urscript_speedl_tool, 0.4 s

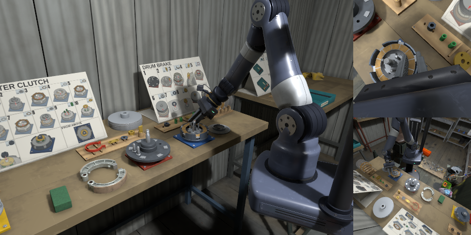R 74 460 1038, -67 74 -2, -19 -15 97, 22. Base. Camera 517, 0 39 92, 100 -1 0

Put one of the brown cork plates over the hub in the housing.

speedl(in_tool([-0.001, -0.001, 0.003, 0.00, 0.00, 0.01]), a=5)
rq_move(182)
set_base([0.000, 0.000, 0.000])
